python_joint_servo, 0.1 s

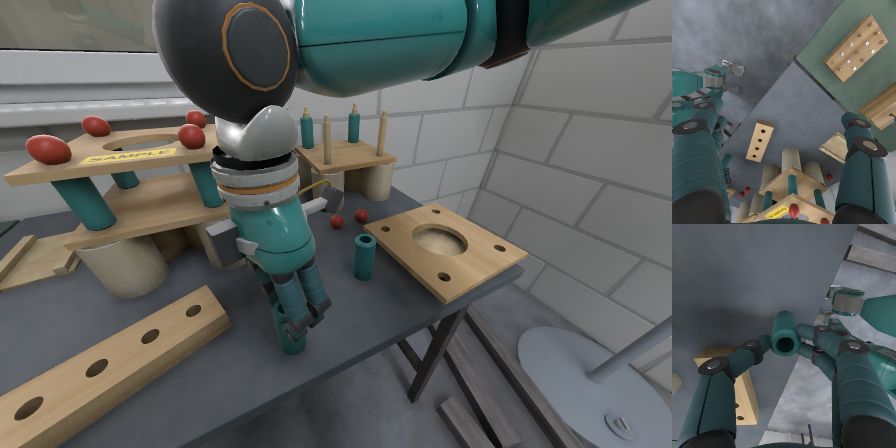R joints 70 52 -75 125 69 -84 -95, 329 -127 78, 0 0 -100, -100 -4 0, 24, tips 0 -21 145, 12 21 146, -12 20 146. L joints 110 88 -95 109 -72 83 61, 428 332 294, 0 0 -100, 94 34 0, 126, tips 0 75 146, 12 -74 147, -12 -74 147. Torso joints 474. Base. Head -43 34. Camera 172 -60 305, 60 -56 -57, -68 -73 0
right.servo_j([1.218, 0.913, -1.310, 2.180, 1.201, -1.465, -1.654])
right.gripper.move(0.024)
right.move_thumb(0.000, -0.021, 0.145)
right.move_index(0.012, 0.021, 0.146)
right.move_middle(-0.012, 0.020, 0.146)
left.servo_j([1.924, 1.535, -1.651, 1.895, -1.262, 1.441, 1.058])
left.gripper.move(0.126)
left.move_thumb(0.000, 0.075, 0.146)
left.move_index(0.012, -0.074, 0.147)
left.move_middle(-0.012, -0.074, 0.147)
torso.move(0.474)
base.move(0.000, 0.000, 0.000)
head.move(-0.751, 0.601)

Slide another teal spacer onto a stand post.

right.servo_j([1.223, 0.917, -1.305, 2.184, 1.209, -1.469, -1.650])
right.gripper.move(0.009)
right.move_thumb(0.000, -0.006, 0.140)
right.move_index(0.012, 0.008, 0.142)
right.move_middle(-0.012, 0.009, 0.143)
left.servo_j([1.925, 1.535, -1.650, 1.895, -1.262, 1.442, 1.058])
head.move(-0.749, 0.601)
